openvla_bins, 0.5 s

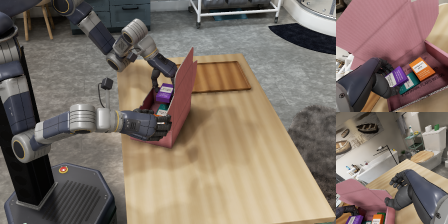R -27 11 1173, 45 -14 88, 87 31 -39, 39, tips 15 20 124, 21 74 126, 4 74 125, -13 75 122, -28 77 109. L -10 -75 1436, -1 79 61, -95 -20 24, 46, tips 15 -18 124, 22 -79 126, 4 -80 125, -13 -78 122, -28 -90 109. Base. Camera 1783, 1 -79 -61

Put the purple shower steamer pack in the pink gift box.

128 128 128 128 128 128 104 128 128 128 128 128 128 128 128 128 128 128 128 128 128 128 125 169 152 129 129 129 83 128 128 128 128 128 128 128 128 128 128 128 128 128 128 128 128 128 128
